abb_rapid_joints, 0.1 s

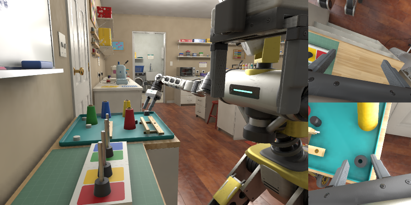R joints 116 115 -97 61 -78 90 -71, 202 -711 50, 49 16 -86, 31 -95 0, 52. L joints 138 57 -101 108 125 -110 55, 340 253 269, 0 0 -100, 0 100 0, 110. Torso joints 226. Base. Camera 535 459 304, -30 -94 -18, -95 31 0
T_ROB_R: MoveAbsJ [115.8,115.2,-96.6,60.9,-78.5,89.7,-70.7], vmax, fine, tool0;
T_ROB_R: g_MoveTo 52.5;
T_ROB_L: MoveAbsJ [138.3,56.9,-101.0,107.7,124.8,-109.9,54.6], vmax, fine, tool0;
T_ROB_L: g_MoveTo 110.0;
Set_torso [225.9];
Set_base [0.0,0.0,0.0];

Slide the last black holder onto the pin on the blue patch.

T_ROB_R: MoveAbsJ [116.3,115.5,-98.9,60.8,-77.8,88.1,-71.4], vmax, fine, tool0;
